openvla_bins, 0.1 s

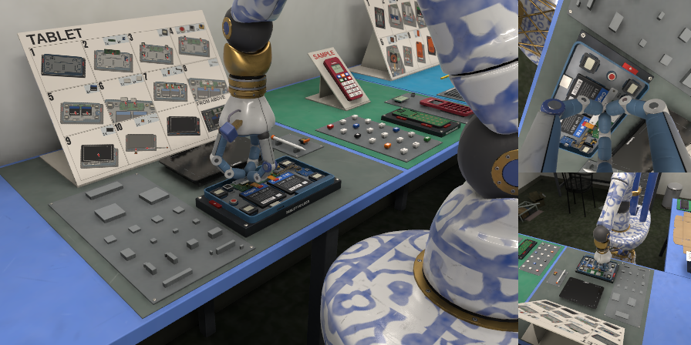R -21 10 814, -1 91 42, -69 -32 65, 6, tips 0 -12 132, 9 6 131, -9 6 131. Base. Camera 419, -1 -89 -45

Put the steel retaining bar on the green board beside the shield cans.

132 125 135 128 128 128 8 128 128 128 128 128 128 128 128 128 128 128 128
